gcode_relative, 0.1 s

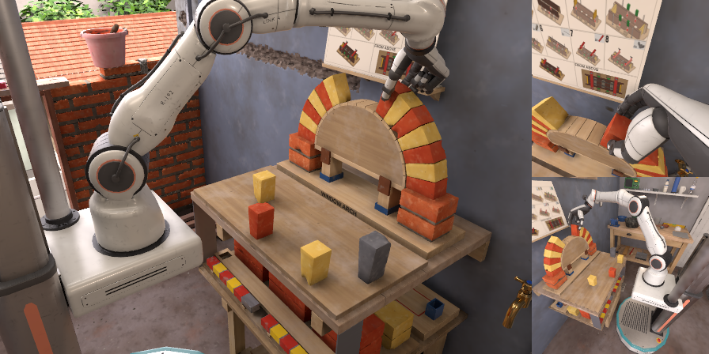R 785 -120 380, 1 47 -88, 100 -1 0, 50, tips 22 30 177, 34 101 178, 9 101 178, -15 61 79, -31 60 72. Base. Camera -155 -823 709, 52 72 -46, 81 -58 -1

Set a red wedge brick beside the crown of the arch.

G91 G1 X-0.2 Y-0.1 Z-1.4 A0.0 B0.0 C0.0 S34.8
M100 (thumb) -0.8 -16.2 5.1
M100 (index) 0.8 8.8 3.0
M100 (middle) 0.8 7.9 2.9
